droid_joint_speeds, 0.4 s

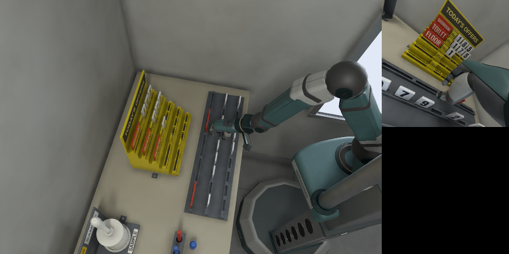R joints -58 31 130 -27 2, 314 433 105, 6 14 -99, 56 82 15, 10, tips 15 29 124, 15 64 125, 7 43 74. Torso joints 703. Base. Camera -200 691 1245, 45 -13 -88, -22 -98 3

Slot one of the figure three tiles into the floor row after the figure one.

[0.04, 0.00, 0.39, -0.28, 0.07, 0.90, 0.000, 0.000, 0.000, 0.000, 0.000, 0.000, 0.000, 0.000, 0.000, 0.000, 0.000, 0.000, 0.000]
